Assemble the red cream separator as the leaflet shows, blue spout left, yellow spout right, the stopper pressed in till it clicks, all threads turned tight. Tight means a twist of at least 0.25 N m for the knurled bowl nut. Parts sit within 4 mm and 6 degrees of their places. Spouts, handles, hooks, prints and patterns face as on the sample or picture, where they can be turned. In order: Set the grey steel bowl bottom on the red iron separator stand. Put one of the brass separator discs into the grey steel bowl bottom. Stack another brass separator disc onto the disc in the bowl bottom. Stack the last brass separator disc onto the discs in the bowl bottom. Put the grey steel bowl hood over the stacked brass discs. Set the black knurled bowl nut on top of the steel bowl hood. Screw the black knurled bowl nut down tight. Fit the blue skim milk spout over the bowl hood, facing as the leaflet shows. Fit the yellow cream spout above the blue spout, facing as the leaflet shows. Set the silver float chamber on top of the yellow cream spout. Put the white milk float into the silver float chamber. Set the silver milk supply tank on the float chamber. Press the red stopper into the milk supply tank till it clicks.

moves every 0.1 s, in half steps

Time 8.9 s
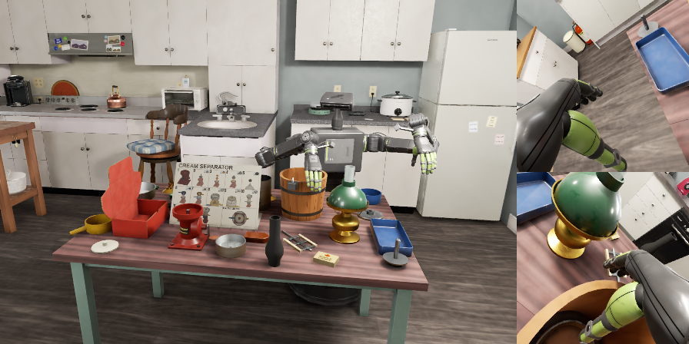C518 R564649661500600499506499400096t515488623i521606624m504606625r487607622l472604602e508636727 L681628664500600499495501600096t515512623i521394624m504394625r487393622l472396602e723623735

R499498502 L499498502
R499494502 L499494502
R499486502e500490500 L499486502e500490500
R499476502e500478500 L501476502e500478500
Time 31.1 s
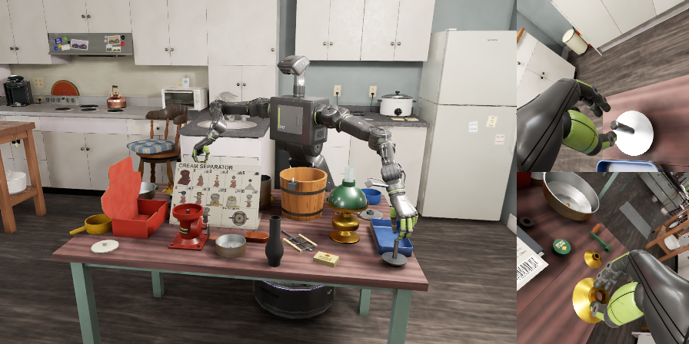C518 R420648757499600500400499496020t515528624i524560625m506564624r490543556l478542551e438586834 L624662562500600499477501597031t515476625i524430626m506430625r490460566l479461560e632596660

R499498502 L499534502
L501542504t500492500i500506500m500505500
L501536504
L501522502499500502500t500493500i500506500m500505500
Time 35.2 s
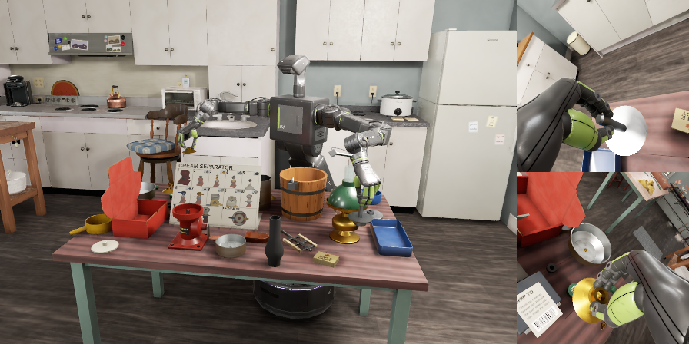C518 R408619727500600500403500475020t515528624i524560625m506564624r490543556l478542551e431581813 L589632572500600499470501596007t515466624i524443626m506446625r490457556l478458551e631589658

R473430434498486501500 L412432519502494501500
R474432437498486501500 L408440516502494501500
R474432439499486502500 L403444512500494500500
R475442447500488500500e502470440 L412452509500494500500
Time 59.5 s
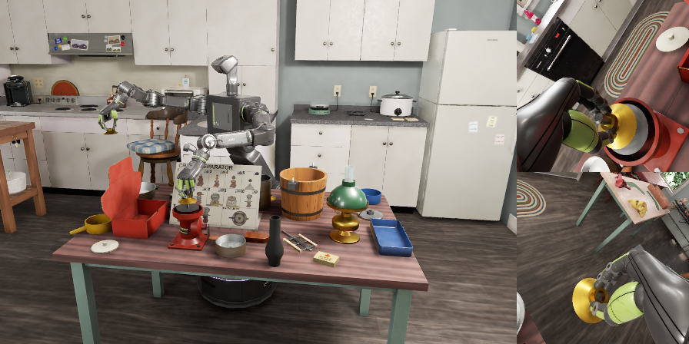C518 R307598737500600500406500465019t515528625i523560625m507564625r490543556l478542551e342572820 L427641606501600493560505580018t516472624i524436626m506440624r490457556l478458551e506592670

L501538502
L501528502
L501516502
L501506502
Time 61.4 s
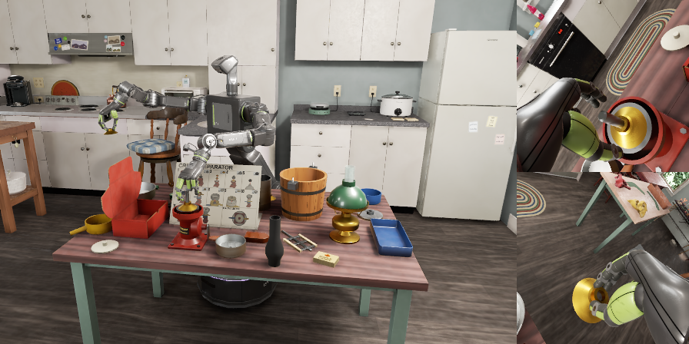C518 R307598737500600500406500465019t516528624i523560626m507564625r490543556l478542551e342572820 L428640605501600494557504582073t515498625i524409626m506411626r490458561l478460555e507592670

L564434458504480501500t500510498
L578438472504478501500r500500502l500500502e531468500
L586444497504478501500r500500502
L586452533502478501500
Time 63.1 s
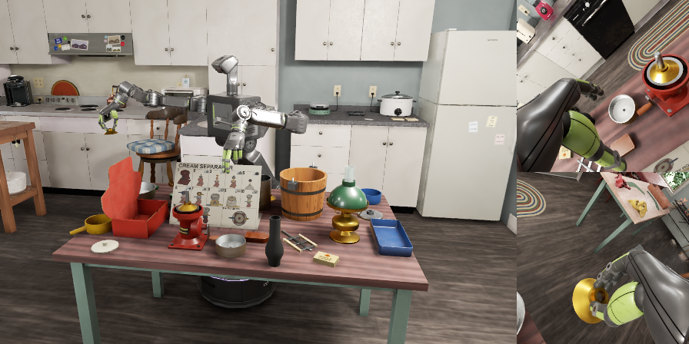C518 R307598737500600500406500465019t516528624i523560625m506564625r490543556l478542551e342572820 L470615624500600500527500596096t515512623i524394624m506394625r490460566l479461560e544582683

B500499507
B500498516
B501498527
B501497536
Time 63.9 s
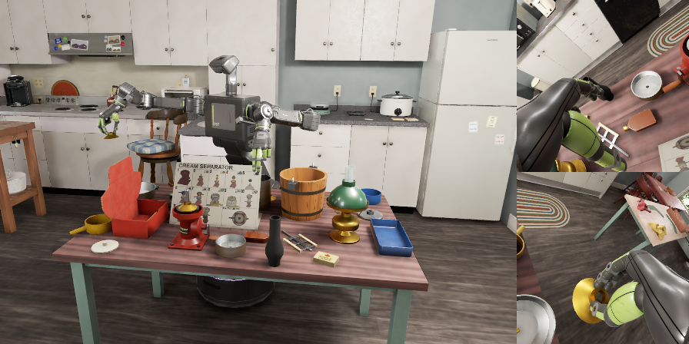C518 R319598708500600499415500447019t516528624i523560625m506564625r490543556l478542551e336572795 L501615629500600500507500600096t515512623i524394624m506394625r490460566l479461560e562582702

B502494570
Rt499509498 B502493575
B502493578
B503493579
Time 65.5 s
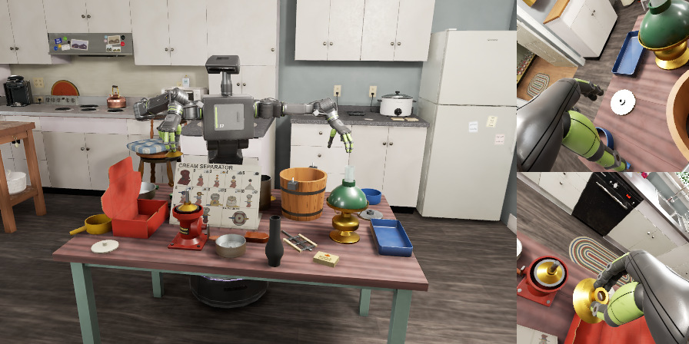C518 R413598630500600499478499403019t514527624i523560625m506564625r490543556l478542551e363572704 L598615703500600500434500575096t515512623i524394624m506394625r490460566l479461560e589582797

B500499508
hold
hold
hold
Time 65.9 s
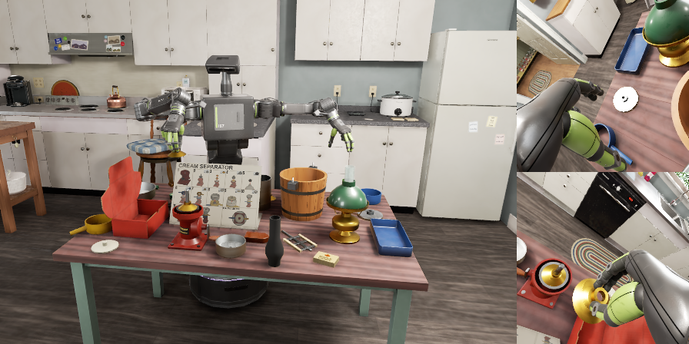C518 R415598629500600499479499402019t515527624i523560625m506563624r490543556l478542551e364572702 L598615705500600500433500574096t515512623i524394624m506394625r490460566l479461560e588582799

hold
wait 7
Rt500510498
hold
hold
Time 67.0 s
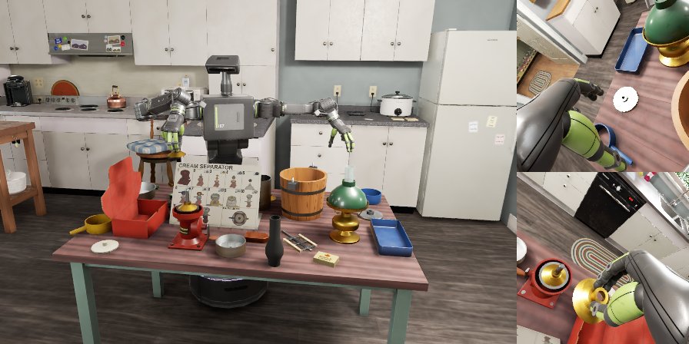C518 R415598629500600499479500402019t515527624i523560625m506563625r490543556l478542551e364572703 L598615705500600500433500574096t515512623i524394624m506394625r490460566l479461560e588582799

hold
hold
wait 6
R502502494
R507508483500498500500
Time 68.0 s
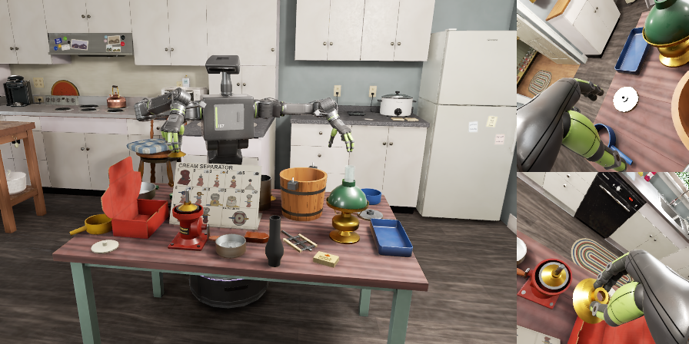C518 R415598628500600499479499402019t515527624i523560625m506563625r490543556l478542551e365572702 L598615705500600500433500574096t515512623i524394624m506394625r490460566l479461560e588582799

R517516468500494500500
R526524453500492500500
R531538442500490500500
R531550436498488499500
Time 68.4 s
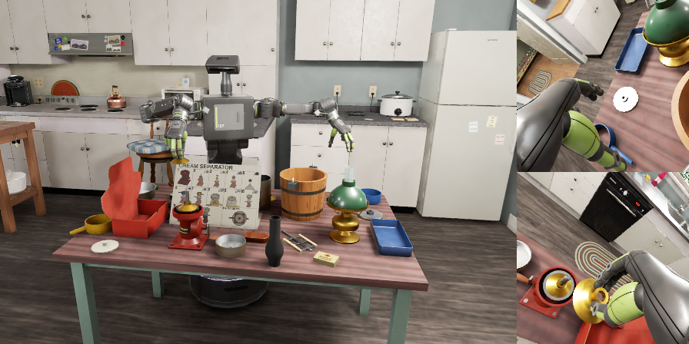C518 R421604619500600500485500401019t515527624i523560625m506563625r490543556l478542551e373574698 L599615705500600500433500574096t515512623i524394624m506394625r490460566l479461560e588582799

R530564438498488499500t500512497i499493498m500496499
R525570447498488499500t500513497i499492498m500495499
R517566463498490499500t501514496m500495498
R508560479498492499500i499492497
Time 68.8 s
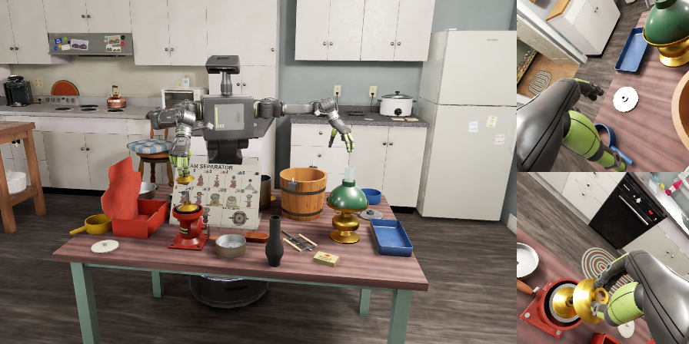C518 R427619607500600500493500400019t514528624i523559626m506564625r490543556l478542551e384581694 L599616705500600500433500574096t515512623i524394624m506394625r490460566l479461560e588582799

R502544492498494499500m500494497e509518498
R498528499498496499500t501509498i499494498m500496499e499510502
hold
R497502503
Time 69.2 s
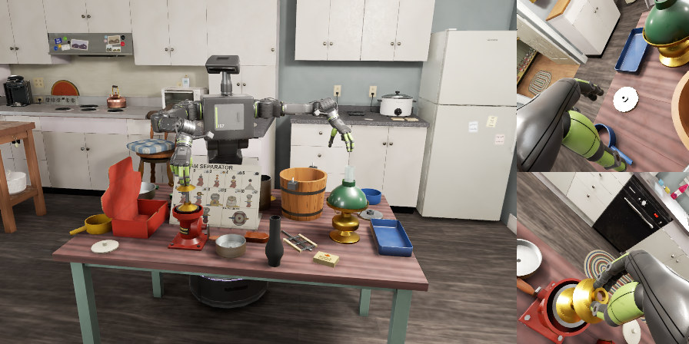C518 R427626605500600499497499400019t514528624i524559625m506564625r490543556l478542551e385583694 L598615705500600500433500574096t515512623i524394624m506394625r490460566l479461560e588582799

Rm500496498
hold
hold
hold
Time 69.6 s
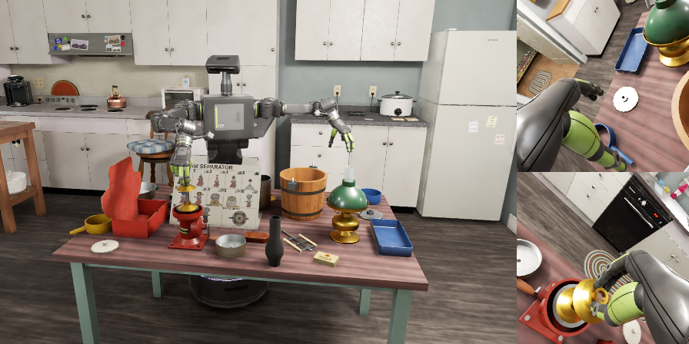C518 R428626605500600499497499400019t514527624i524559625m506564625r490543556l478542551e385584694 L599615705500600500433500574096t515512623i524394624m506394625r490460566l479461560e588582799

hold
R498496501
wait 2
Rt502510498
hold
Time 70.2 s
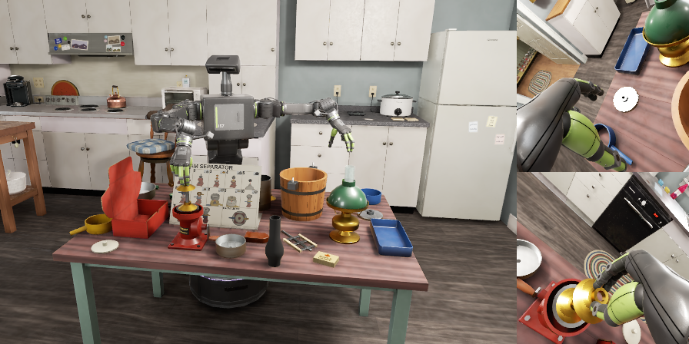C518 R428626605500600499497499400019t515527624i524559626m506564625r490543556l478542551e385583694 L599615705500600500433500574096t515512623i524394624m506394625r490460566l479461560e588582799

hold
hold
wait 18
R499502504498500499500
R503508505494500500500
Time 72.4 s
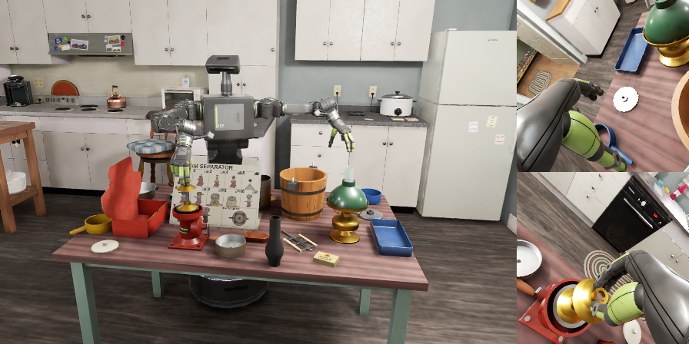C518 R428627605500600498496498400019t515527625i524559626m506563625r490543556l478542551e385584694 L599615705500600500433500574096t515512623i524394624m506394625r490460566l479461560e588582799

R503516505494500500500
R501522502496500501500
R499530502
R499536502498500499500
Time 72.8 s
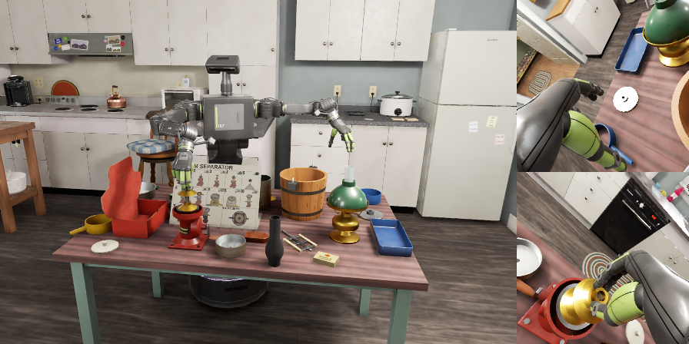C518 R428632605500600495496495400019t515527625i524559626m506563625r490543556l478542551e383587695 L599615705500600500433500574096t515512623i524394624m506394625r490460566l479461560e588582799

R498542501
R497542503
R499536504
R499528502
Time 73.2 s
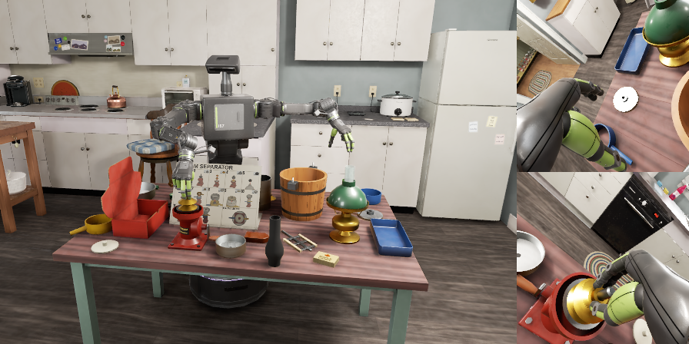C518 R428641605500600495496495400019t515528625i524559626m506564625r490543556l478542551e384591695 L599615705500600500433500574096t515512623i524394624m506394625r490460566l479461560e588582799

R498520501
R498514501
hold
hold
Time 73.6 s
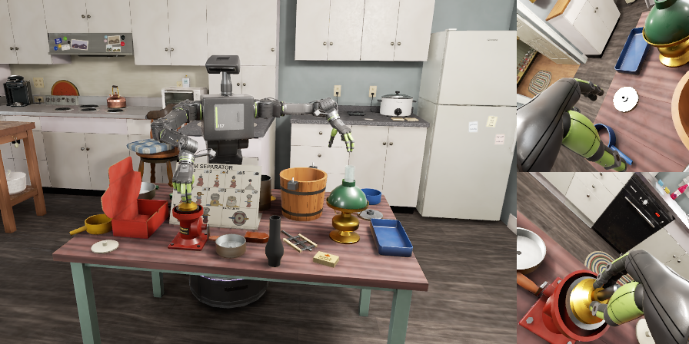C518 R428644605500600495496495400019t515527625i524559626m506564625r490543556l478542551e384593695 L599615705500600500433500574096t515512623i524394624m506394625r490460566l479461560e588582799

R497498503
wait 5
Rt502510498i499493498m500497500
hold
hold
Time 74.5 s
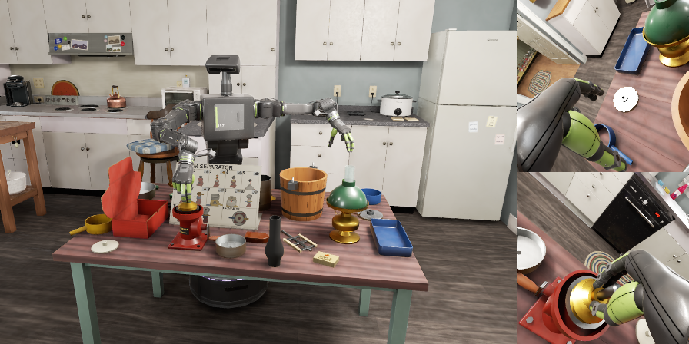C518 R428644605500600495496495400019t516528625i524559626m506564625r490543556l478542551e384593695 L599615705500600500433500574096t515512623i524394624m506394625r490460566l479461560e588582799

hold
hold
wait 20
Rt500506499i499495499m500498499 L505504504
Rt500501500i500499500m500499500 L516514509
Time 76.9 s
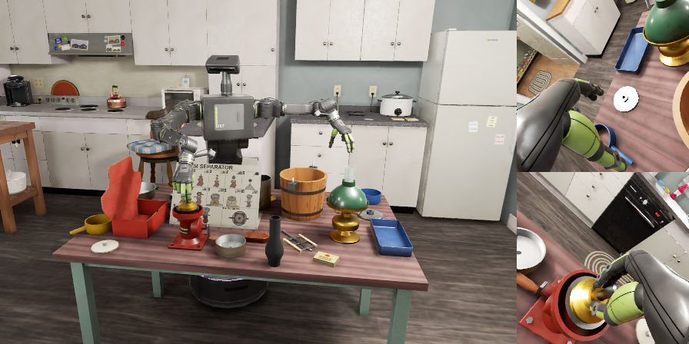C518 R428644605500600495496495400019t516527625i524559626m506564625r490543556l478542551e384593695 L600616705500600500433500574096t515512623i524394624m506394625r490460566l479461560e588582799

R499498502t500499500i500502500m500502500 L533526516500498500500
R499496502t500497500i500504500m500504500 L546536519500496500500
Rt500494500i500509500m500507500r500499501l500500501 L560550523500494500500
R498494501t500490499i500515499m500510500r500498504l501498503 L570560526500492500500
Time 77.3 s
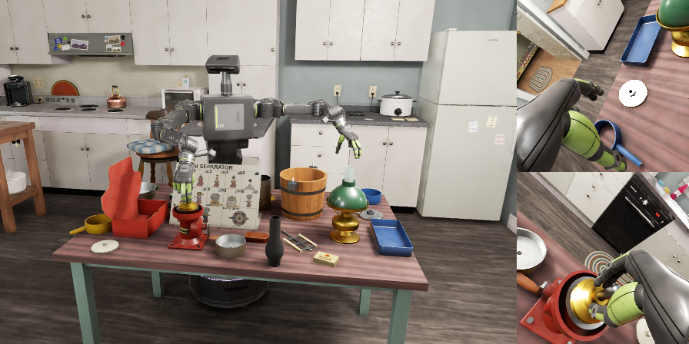C518 R429644605500600495496495400030t515522625i524566626m506569625r490543556l478542551e384593695 L611626709500600500431500572096t515512623i524394624m506394625r490460566l479461560e588582803

R498484501t500494499i500512499r500499503l501497504 L573562529498492499500
R497470503500496500500t500499500i500504500m500502500r500498506l500499504 L572562526499492498500
R497448503500492500500t500501500i499500500m500500499r500500504l500500502e492472500 L572566526499492498500
R500428508500490500500m500499500r500500504l500500502e487462501 L570568526501492498500
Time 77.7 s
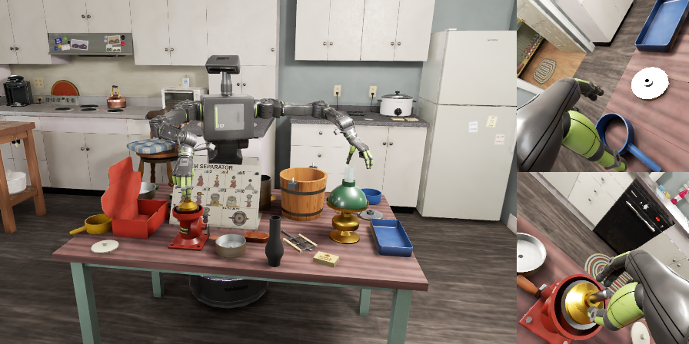C518 R429636606500600495500495400040t515519624i524574626m506574625r490541562l478540556e383590695 L628641714500600500427500568096t515512623i524394624m506394625r490460566l479461560e588584805

R509416526500488500500r500500502 L568572525500492500500
R522416546502484499500r500500502l500500502 L562576522498492499500
R537432567502484499500r500500502l501500502 L557578518499492498500
R547450584502484501500 L550580514501492498500
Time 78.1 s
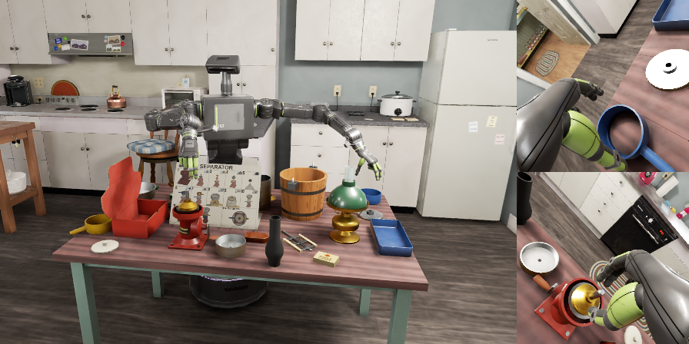C518 R435620617501600495511495401040t516519624i523574625m506574625r490541565l478540558e377583696 L642659719500600500423500563096t515512623i524394624m506394625r490460566l479461560e588588801

R551464591502484501500r500499501 L537576510501492498500
R551472593502484499500l500499501e484484506 L523564507499494498500
R552478596502484499500 L509544505
R552482596502484501500 L499528504
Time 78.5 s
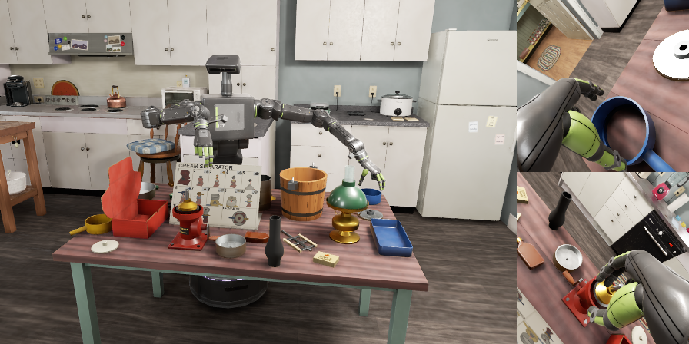C518 R445615635501600496522496403040t515519624i523574625m506574625r490540566l478539559e372580698 L646671720500600499421501561096t515512623i524394624m506394625r490460566l479461560e587594794

R556490597502484501500 L496512501
R558494597502484499500
R558500595502484499500
R559506593502484501500e528498489
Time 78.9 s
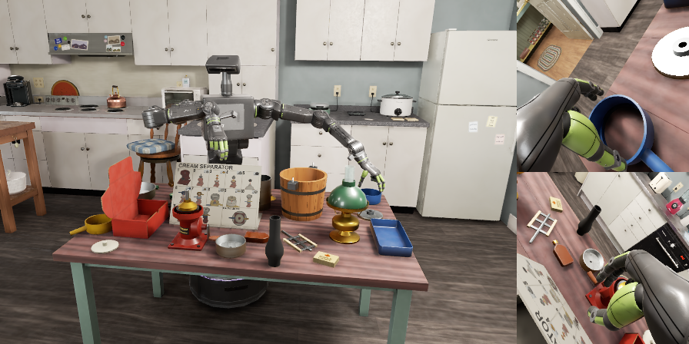C518 R460614658501600496535496406040t515519624i523574625m506574625r490540566l478539559e374580697 L646673720501600499421501561096t515512623i524394624m506394625r490460566l479461560e587595794

R559512592502484501500e532496488
R559516592502484501500
R559522592502484501500 L498498501
R560522590502484499500
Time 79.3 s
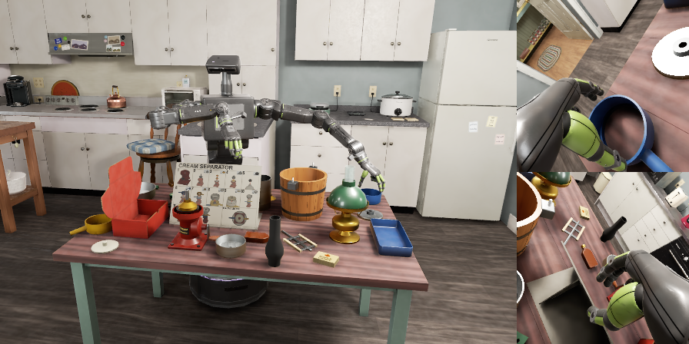C518 R473618678501600497546497411040t516519624i523574625m506574625r490540566l478539559e383580694 L646673720501600499421501561096t515512623i524394624m506394625r490460566l479461560e587595794

R559530587502484501500
R561534586500484500500
R560536583500484500500e571512491
R560538583502484501500 Le499494496
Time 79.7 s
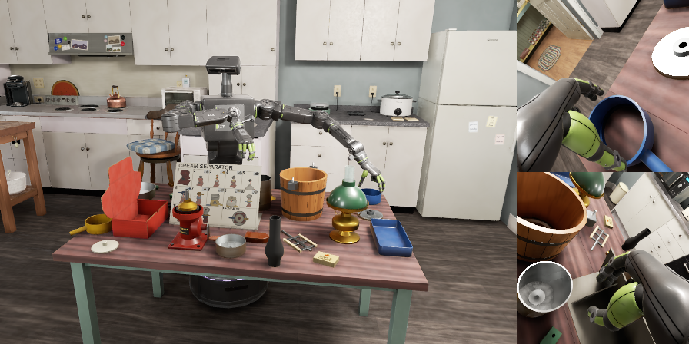C518 R487626696501600498556498417040t515519624i523574625m506574625r490540566l478539559e397583692 L646674719501600499421501561096t515512623i524394624m506394625r490460566l479461560e587596794

R560540583502484501500
R559542579501484498500
R555554576500484500500
R555552576500484500500
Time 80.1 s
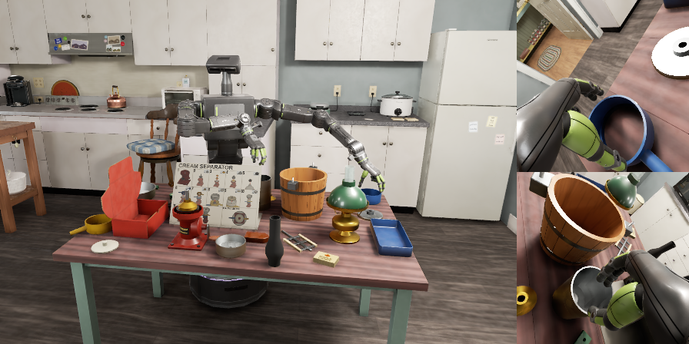C518 R500637713500600498566499425040t516519624i523574625m506574625r490540566l478539559e414588693 L646674719501600499421501561096t515512623i524394624m506394625r490460566l479461560e587594793

R554556575501484498500
R549562570501484498500
R545576562500482500500e549580533
R536584550500484500500e530610542
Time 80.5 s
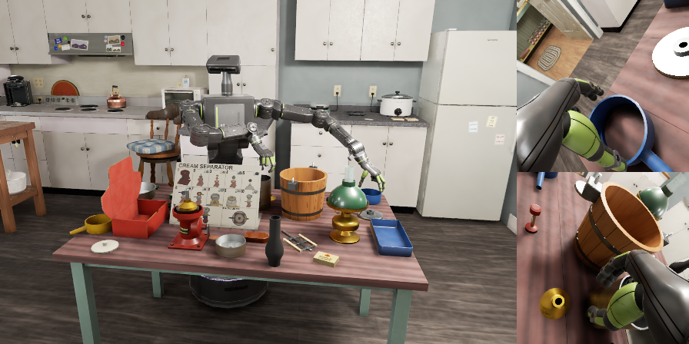C518 R511652728500600499575499434040t516519624i523574625m506574625r490540566l478539559e428600699 L646673720501600499421501561096t515512623i524394624m506394625r490460566l479461560e587594793

R523596536502484499500e503622549
R511598520501486498500e483614551
R504592509500492500500e477600552
R499580504e478582550
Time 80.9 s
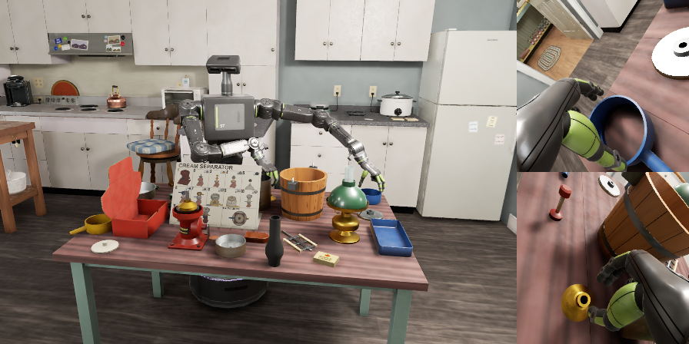C518 R514673731500600500580500440040t515519624i523574625m506574625r490540566l478539559e426625710 L646673719501600499421501561096t515512623i524394624m506394625r490460566l479461560e587594793

R498558501e480560540
R498536499e489534524
R498516499
hold
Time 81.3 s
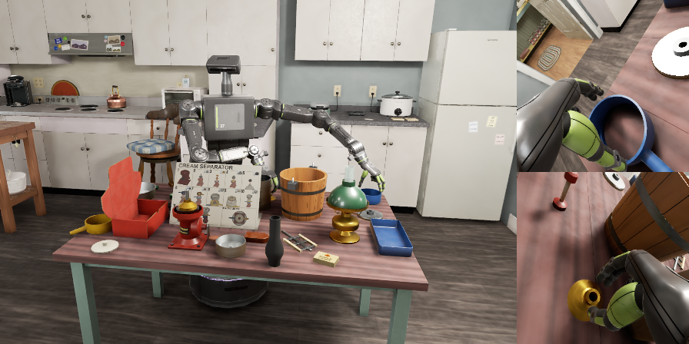C518 R514680731500600500580500440040t515519624i523574625m506574625r490540566l478539559e423633715 L646674719501600499421501561096t515512623i524394624m506394625r490460566l479461560e587594793

hold
hold
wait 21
R498508499
R498520499t500505500i501495500m500495500
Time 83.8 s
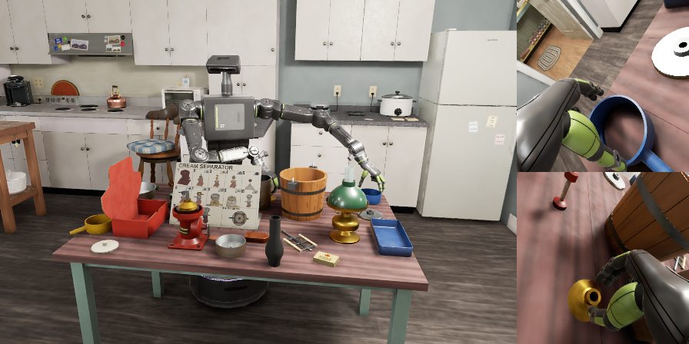C518 R514682731500600500580500440039t516519624i523574625m506574625r490540566l478539559e423633715 L646673719501600499421501561096t515512623i524394624m506394625r490460566l479461560e587594793

R496526499
R496524499i500495500m500495500
R498514499t499504500i500495500m500495500
Ri500495500m500495500
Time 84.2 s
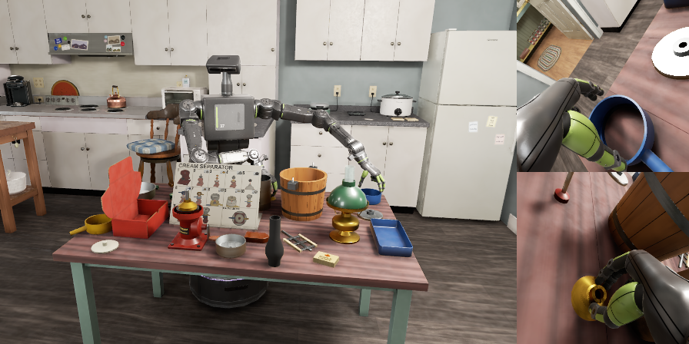C518 R514686731500600500580500440027t515525624i524567625m506567626r490540566l478539559e422635717 L646673719501600499421501561096t515512623i524394624m506394625r490460566l479461560e587594793

Rt500504500i500495500m500495500
Rt500499500i500495500m500500499
Ri500495500m500501499
Rt500502500i500499500m500499500
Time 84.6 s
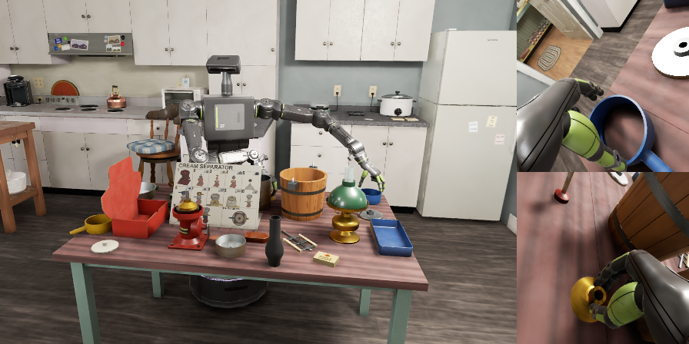C518 R514686731500600500580500440025t515524625i524562626m506566625r490540566l478539559e422635717 L646673719501600499421501561096t515512623i524394624m506394625r490460566l479461560e587594793

Rt501508498i499499499m500496499r500500499
Rt501509498r500500497l501501497
Ri499498499m500497499
Rt501507499i499495499m500497500r500500497
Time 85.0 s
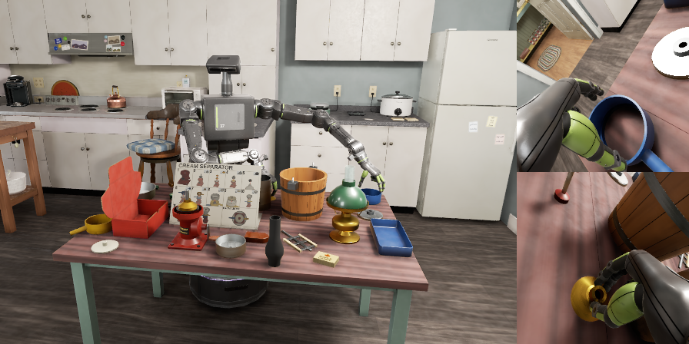C518 R514686731500600500580500440022t515527624i524563625m506563624r490540563l479540557e422635717 L646673719501600499421501561096t515512623i524394624m506394625r490460566l479461560e587594793

Rt500508499r500500497l501500498
Rt501509498m500497499l501500498
Rt501510498i500494498m500497499r500500497l500500498
Rl500500498
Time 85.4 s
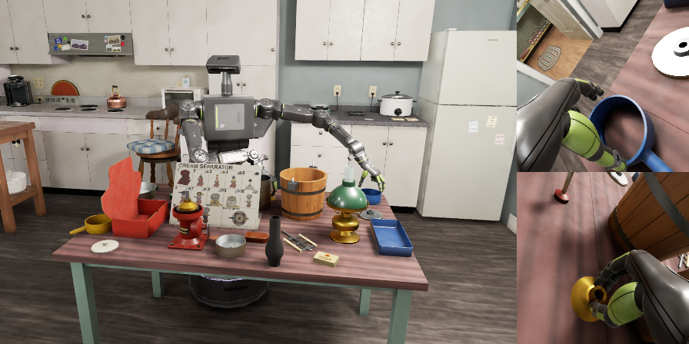C518 R514686731500600500580500440021t515527624i524562625m506563625r490540560l479540554e422635717 L646673719501600499421501561096t515512623i524394624m506394625r490460566l479461560e587594793

R498500501r500501497l500500498
hold
Ri499495499r500501498l500501498
R498500499t501511497m500496499r500501498
hold
Rt501512497i499494498r500501499l500501499
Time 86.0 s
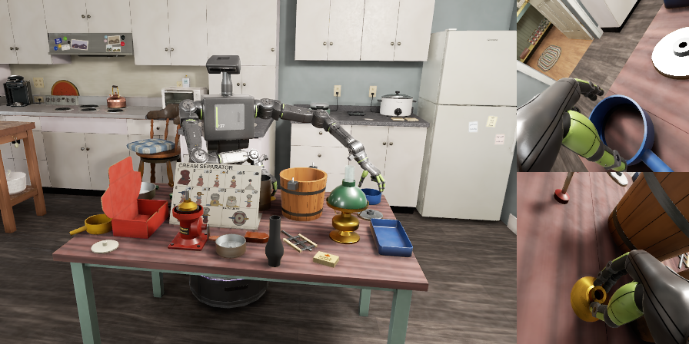C518 R514686731500600500580500440021t515526624i524562626m507563625r490541556l478541551e422635717 L646673720501600499421501561096t515512623i524394624m506394625r490460566l479461560e587594793

Rt501514497i498493498r499502499
R498490501m499495499
R498476501
R500454500t501511498i499493498m500496499
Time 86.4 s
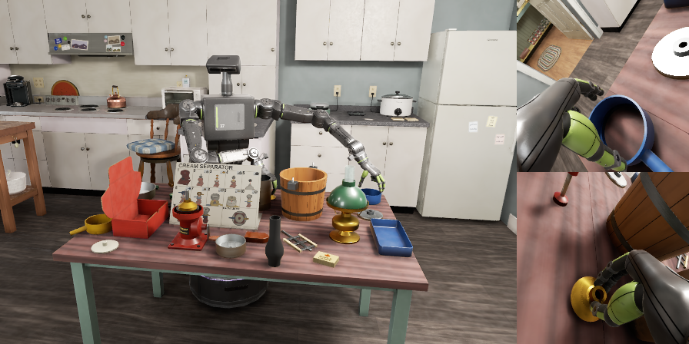C518 R514684731500600500580500440020t515527624i523563626m506563625r490543556l478542551e422635716 L646674719501600499421501561096t515512623i524394624m506394625r490460566l479461560e587594793

R499434502t501511497
R498414501t501509498i499494498m500497499
R498398501
R498388501t501510497e527456477
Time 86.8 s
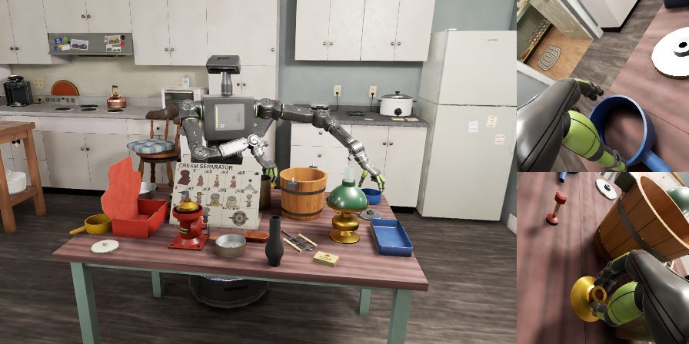C518 R514663731500600500580500440021t515527624i524563626m506563625r489543556l478542551e425630713 L646673719501600499421501561096t515512623i524394624m506394625r490460566l479461560e587594793

R496388501500502500500t502512497i499493498m500496498e534428462
R493388496500508500500t502513497m500495498e534400452
R490388493500512500500i499492498e532384453
R484390489500516500500e522376458
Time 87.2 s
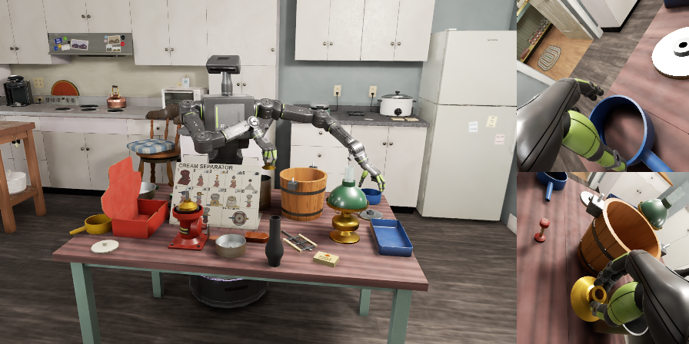C518 R513639729501600500576499434020t515527624i524563626m506563625r489543556l478542551e431610703 L646674719501600499421501561096t515512623i524394624m506394625r490460566l479461560e587594793

R477392485500516500500e510370465
R467396476499516502500e490370470
R459400468499516502500e473370478 Le498504499
R451406461500516500500e455392483
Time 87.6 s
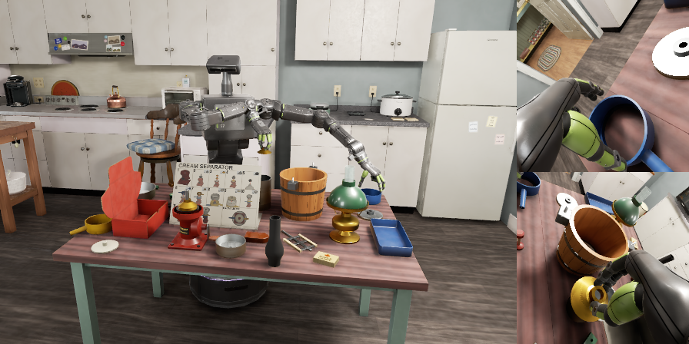C518 R506617724500600499567499426020t515527624i524562626m506563625r489543556l478542551e429582697 L646673720501600499421501561096t515512623i524394624m506394625r490460566l479461560e587595793

R444414457500516500500e441410488
R437424451502516501500e434432492
R433432444500516500500e422434497
R430446432500516500500e415446501
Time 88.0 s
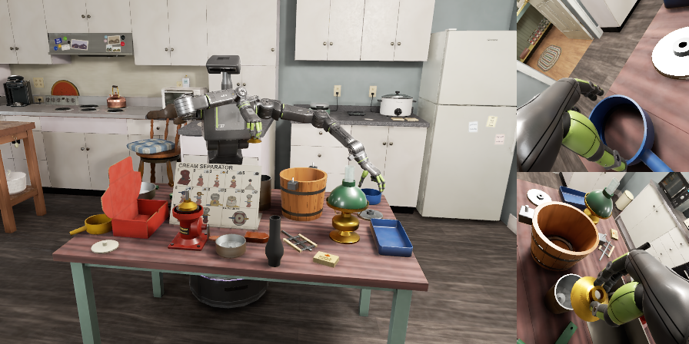C518 R492601712501600499557499418020t515527624i524562626m506563625r489543556l478542551e413565694 L646673719501600499421501561096t515512623i524394624m506394625r490460566l479461560e587595793

R429460426500516500500e415474501
R431474420499516502500
R433482415499516502500
R436492411500514500500
